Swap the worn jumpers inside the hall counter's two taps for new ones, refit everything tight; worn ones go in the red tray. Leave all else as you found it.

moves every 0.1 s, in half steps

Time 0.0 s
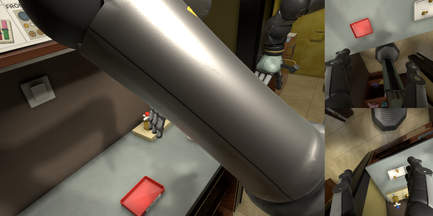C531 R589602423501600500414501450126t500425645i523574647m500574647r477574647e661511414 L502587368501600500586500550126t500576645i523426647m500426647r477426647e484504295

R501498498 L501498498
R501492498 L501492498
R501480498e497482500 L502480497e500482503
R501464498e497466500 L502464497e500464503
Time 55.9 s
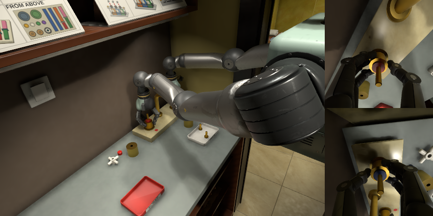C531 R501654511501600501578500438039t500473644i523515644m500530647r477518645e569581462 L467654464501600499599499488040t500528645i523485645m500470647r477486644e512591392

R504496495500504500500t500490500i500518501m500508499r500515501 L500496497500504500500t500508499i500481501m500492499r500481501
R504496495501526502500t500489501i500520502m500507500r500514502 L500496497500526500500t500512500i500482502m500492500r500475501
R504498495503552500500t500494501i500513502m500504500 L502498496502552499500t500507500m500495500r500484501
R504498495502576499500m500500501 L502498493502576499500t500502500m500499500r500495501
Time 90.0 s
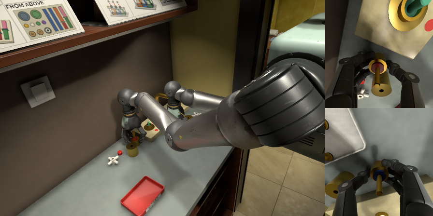C531 R502664453501600501416502445034t500475645i523515644m500526647r477515644e584625424 L451664442501600499596499471035t500524645i523483644m500471647r477482645e504608375

hold
R502498499 L502498499
hold
hold
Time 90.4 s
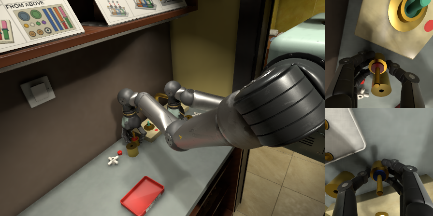C531 R502664453501600501416501445034t500475645i523515645m500526647r477515645e584625424 L451664442501600499596499471035t500524645i523483644m500471647r477482645e504608375

hold
R502496499 L502496499
hold
hold
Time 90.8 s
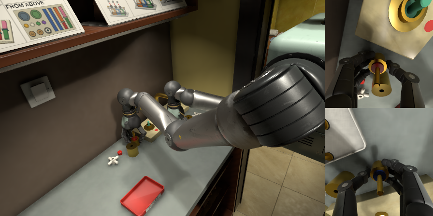C531 R502664453501600501416502445034t500475644i523515645m500526647r477516645e584625424 L451664442501600499596499471035t500524645i523483644m500471647r477482645e504608375

hold
hold
R502502499t500507498i500499499m500492498r500499499 L501500494t500493498m500510498r500501500
R500506497t500501500i500499500m500499500r500499500 L501502494t500499500m500501500r500501500
Rt500499500i500501500m500501500r500501500 L499502496t500501500i500499500m500499500r500499500
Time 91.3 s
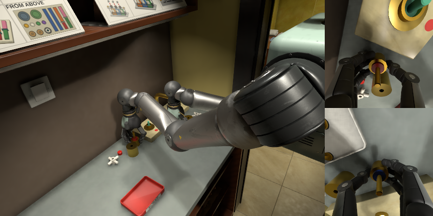C531 R502664453501600501416502445035t500474645i523515645m500526647r477515644e584625424 L451664442501600499596499471037t500526645i523483644m500471647r477482645e504608375

hold
Rt500500499i500502500m500502500r500502500 Li500498500m500499500r500498500
R500500500t500499500i500502500r500502500 L502496499t500501500i500498500m500499500r500498500
R502482499t500496500i500505500m500505500r500505500 L504478502504502502500t500504500i500495500m500495500r500495500
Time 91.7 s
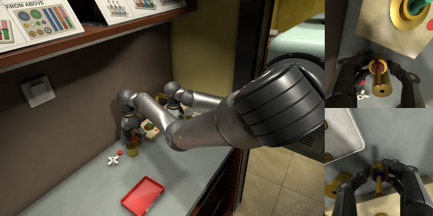C531 R501664453501600501416502445039t500472645i523517645m500529647r477517645e584625424 L451664442501600499596498471040t500527645i523481644m500469647r477480645e504608375

R503464498501506502500t500491500i500513501m500508500r500513501 L509460506508504504500t500509499i500489501m500493500r500489501
R506452498503534508500t500489500i500517502m500509500r500516502 L516446511512506506500t500511499i500485501m500491499r500486501
R509448498505564514500t500488500i500517501m500510499r500517501 L523438517516506508500t500511500i500485502m500490500r500483501
R516448495507584520500t500493500m500506500r500511501 L528432527517504509500m500494500r500489501
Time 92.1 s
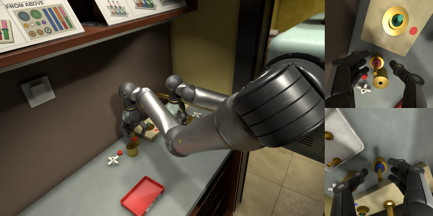C531 R502655453496600504405498468057t500463645i523532646m500538647r477532646e586626426 L454654445497600508594506467058t500536645i523467646m500460647r477466646e505611372

R524450495507594525500i500506500m500502500 L534428534519502511500i500494501m500498500r500495500
R533456490505598529500m500499500r500503500 L542428541520500510500t500502500m500501500r500499500
R541464488500600530500 L546428543521500511500m500502500
R550478487494596532500i500501500e563500555 L543432543521498511500m500503500
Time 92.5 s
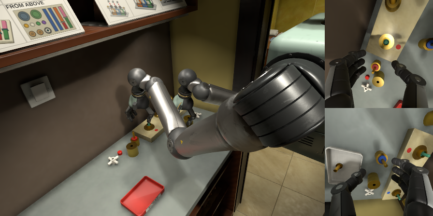C531 R508646452482597516411477539063t500460645i523538646m500540647r477539646e597627436 L462638454489597523593518468064t500540645i523462647m500459647r477461647e506613371

R558490483493596533500 L543436543520498510500
R565506480490596533500 L542440541519498508500
R565516480487596535500 L536446538516498508500
R564524479484594535500 L529458528513498507500
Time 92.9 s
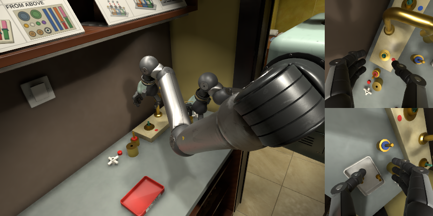C531 R520646448473593525458466584062t500460645i523539646m500540647r477539646e614625449 L469627463482592535592528473062t500540645i523462647m500461647r477461647e508612374

R561528481481590535500 L523468520511500504500
R555528483480588536500 L513482510507500502500
R549528485478586537500e542468541 L504492502
R539524488477582535500e526468538
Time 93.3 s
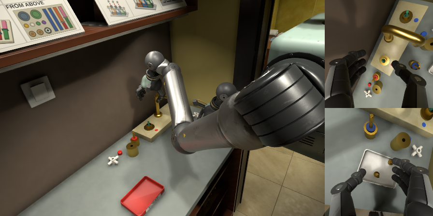C531 R533652445467589532529477593062t500460645i523539646m500540647r477539646e627619459 L473621467479589541591533475062t500540645i523462647m500461647r477461647e509611375

R527516489477574533500
R516508491486546521500
R506500495495518506500
hold
